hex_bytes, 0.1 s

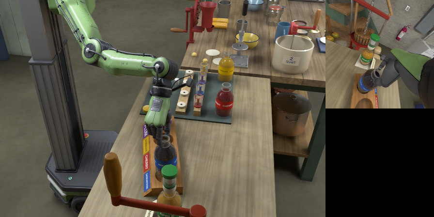R -2 740 843, 11 99 -4, -40 0 -92, 18, tips 17 23 124, 16 68 126, 6 45 62, -10 44 56. Base. Camera 941, 0 59 81, 100 1 0

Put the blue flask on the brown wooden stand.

80180B812800800800F6C800800800800800800800800800800800800800800800
